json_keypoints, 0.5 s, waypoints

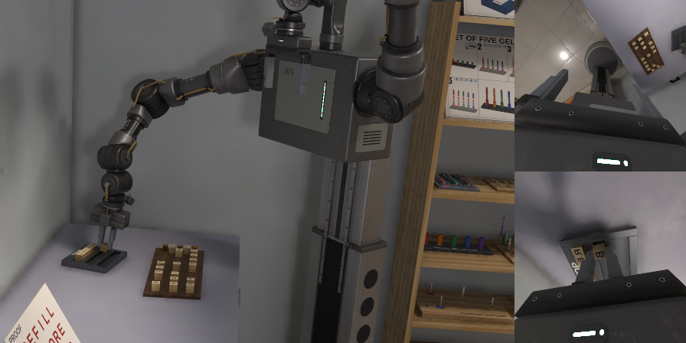R 437 -509 794, 9 -13 -99, -59 79 -16, 21. L 299 104 1378, 0 0 -100, 0 -100 0, 110. Camera 1383 1297 1562, -63 -74 -24, -77 63 8
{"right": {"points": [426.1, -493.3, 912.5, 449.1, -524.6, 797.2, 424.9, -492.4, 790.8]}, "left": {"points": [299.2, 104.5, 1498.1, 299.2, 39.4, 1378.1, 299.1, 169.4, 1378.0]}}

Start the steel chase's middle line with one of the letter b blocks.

{"right": {"points": [432.8, -513.4, 905.8, 439.4, -522.5, 785.9, 427.5, -506.4, 785.7]}, "left": {"points": [298.9, 104.9, 1498.1, 299.1, 39.8, 1378.2, 298.8, 169.8, 1378.1]}}
